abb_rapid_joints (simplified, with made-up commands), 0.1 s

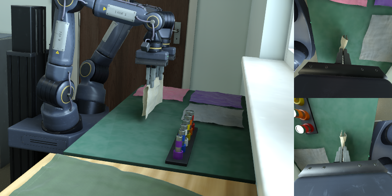R joints -71 24 -68 93 2 79 -86, 412 -164 916, 0 0 -100, -100 0 0, 2. L joints -24 30 23 82 -25 86 -40, 413 -4 916, 0 0 -100, 100 -1 0, 2. Torso joints 312. Base. Camera 678 -1469 1206, -20 95 -25, 97 22 6
T_ROB_R: MoveAbsJ [-71.1,23.9,-68.1,93.0,2.1,79.2,-85.8], v10, fine, tool0;
T_ROB_R: g_MoveTo 2.2;
T_ROB_L: MoveAbsJ [-24.0,30.1,22.8,81.6,-25.1,86.0,-39.8], v10, fine, tool0;
T_ROB_L: g_MoveTo 2.2;
Set_torso [312.3];
Set_base [0.0,0.0,0.0];

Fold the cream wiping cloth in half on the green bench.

T_ROB_R: MoveAbsJ [-68.2,24.0,-69.4,91.8,2.2,79.3,-89.8], v150, fine, tool0;
T_ROB_R: g_MoveTo 0.6;
T_ROB_L: MoveAbsJ [-26.3,33.8,22.7,77.3,-25.8,87.1,-38.3], v200, fine, tool0;
T_ROB_L: g_MoveTo 0.9;
Set_base [-0.1,0.2,0.0];
